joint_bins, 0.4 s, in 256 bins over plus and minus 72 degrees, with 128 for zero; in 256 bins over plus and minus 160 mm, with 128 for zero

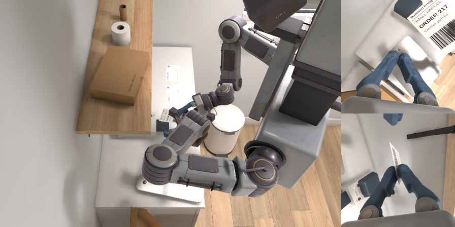R joints 104 13 16 131 -69 51 -16, 360 -21 1240, 69 63 -34, 25 23 94, 0. L joints 99 29 74 134 70 44 148, 363 80 1228, 63 -23 -74, -59 -76 -26, 0. Torso joints 779. Base. Camera 111 693 2253, 23 -55 -80, -89 -44 5

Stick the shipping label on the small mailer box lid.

176 132 119 141 159 113 173 0 161 130 138 131 127 92 126 1 127 128 128 128
